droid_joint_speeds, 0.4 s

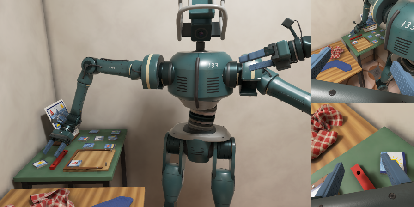R joints 13 100 -93 82 -96 -44 23, 256 -682 888, 80 -16 -58, -20 -98 -1, 69. L joints 52 51 -6 114 -39 91 -49, 309 179 1329, -23 -92 -32, -89 33 -32, 110. Torso joints 477. Base. Camera 1142 101 1425, -93 -26 -27, -27 96 -3

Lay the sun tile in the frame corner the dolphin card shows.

[0.05, -0.18, 0.06, -0.33, 0.44, 0.27, 0.05, 0.37, 0.00, 0.00, 0.00, 0.00, 0.00, 0.00, 0.00, 0.00, 0.000, 0.000, 0.000, 0.000]
